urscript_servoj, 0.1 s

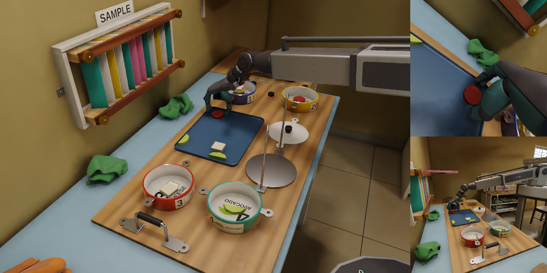R joints 40 77 211 13 -42 -22, 675 -463 43, 0 1 -100, 91 -42 -1, 57, tips 15 12 122, 24 84 123, 7 83 124, -9 31 78, -18 33 70. Torso joints 694. Base. Camera 629 539 640, 8 -81 -58, -100 -8 -2
servoj([0.6922, 1.3509, 0.211, 0.2322, -0.7408, -0.3782])
rq_move(100)
set_thumb([0.015, 0.012, 0.122])
set_index([0.024, 0.084, 0.123])
set_middle([0.007, 0.083, 0.124])
set_ring([-0.009, 0.031, 0.078])
set_little([-0.018, 0.033, 0.070])
set_torso([0.694])
set_base([0.000, 0.000, 0.0000])

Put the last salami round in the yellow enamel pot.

servoj([0.6914, 1.3366, 0.214, 0.2347, -0.7265, -0.3816])
rq_move(98)
set_thumb([0.015, 0.011, 0.122])
set_middle([0.007, 0.084, 0.124])
